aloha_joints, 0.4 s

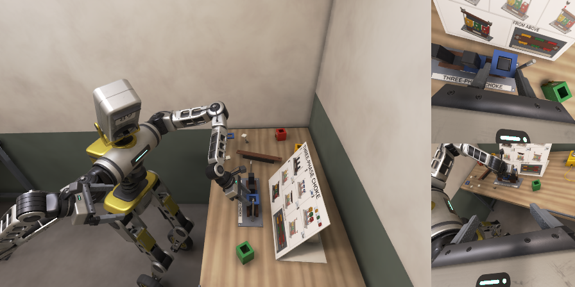R joints 94 109 -45 127 -30 79 -17, 246 -263 395, 38 72 -58, 83 -54 -13, 110. L joints 105 21 -116 100 -119 75 108, 545 111 120, 58 22 -78, 36 -93 0, 53. Torso joints 420. Base. Camera 779 -536 988, -38 68 -63, 90 43 -8
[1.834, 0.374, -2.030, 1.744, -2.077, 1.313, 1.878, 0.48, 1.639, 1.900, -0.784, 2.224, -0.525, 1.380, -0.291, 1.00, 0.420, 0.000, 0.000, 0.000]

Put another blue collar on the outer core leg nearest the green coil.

[1.784, 0.353, -2.074, 1.725, -2.132, 1.276, 1.927, 0.39, 1.639, 1.901, -0.785, 2.224, -0.524, 1.380, -0.291, 1.00, 0.420, 0.000, 0.000, 0.000]
